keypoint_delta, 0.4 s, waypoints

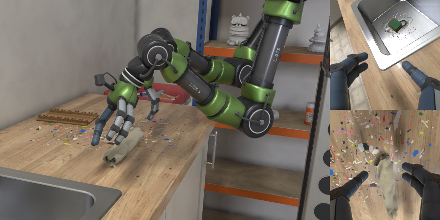R -69 339 1174, 0 100 0, 96 0 -29, 67, tips 0 -43 146, 12 42 146, -12 42 146. L -123 302 828, -26 73 -62, -60 38 70, 68, tips 0 43 145, 12 -42 147, -12 -42 146. Base. Camera 1330, 1 27 96, 100 -5 0

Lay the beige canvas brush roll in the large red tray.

R500500500496500501504500499t500500499i500500500m500500500 L477502519518525557569572585t500500500i500500500m500500500 B500500500
